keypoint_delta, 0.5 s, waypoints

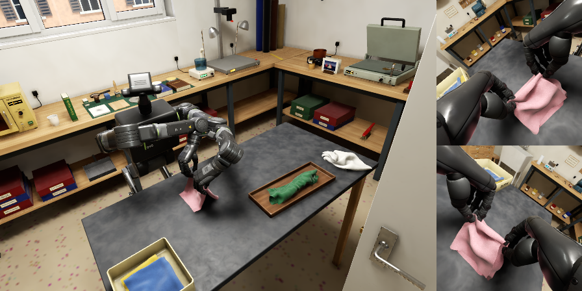R -170 725 902, 11 98 -17, -67 -5 -74, 0, tips 17 39 123, 22 55 126, 5 54 125, -13 48 122, -27 50 110. L -117 722 814, -10 98 19, 97 5 24, 0, tips 15 -39 124, 21 -53 126, 4 -54 126, -12 -47 122, -28 -49 109. Base. Camera 823, -4 54 84, 100 8 0

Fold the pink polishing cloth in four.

R495446494500499500508500505t503531484i497480491m500490495r500500500l500500500 L505445501495500499496500495t501484494i499511495m501507497r500500500l500500500 B500500500
